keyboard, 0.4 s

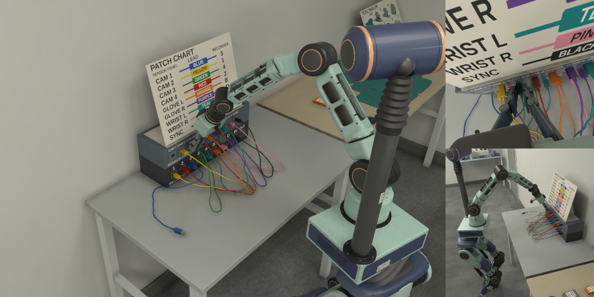R -97 1001 1482, -37 86 34, 67 0 74, 14. Base. Camera 1149, 0 57 82, 100 0 0

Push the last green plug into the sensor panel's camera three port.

> a7 w6 x14
